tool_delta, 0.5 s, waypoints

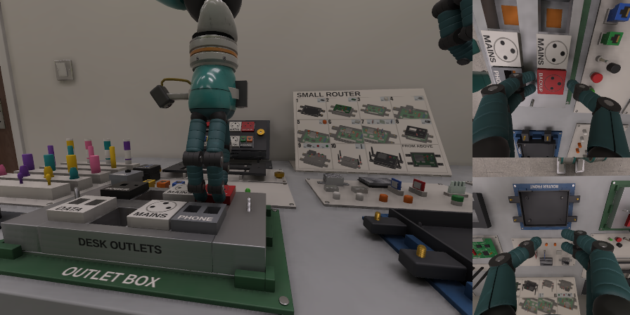R 264 -82 202, 0 100 0, -99 0 11, 30, tips 0 -24 146, 12 23 147, -12 23 147. L -27 77 259, 0 100 1, 15 -1 99, 49, tips 0 34 145, 12 -33 147, -12 -32 147. Base. Camera 133, 0 16 99, 100 0 0

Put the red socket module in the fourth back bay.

R500500500500500500501t500500500i500500500m500500500 L500521493496501500501t500500500i500500500m500500500 B500500500
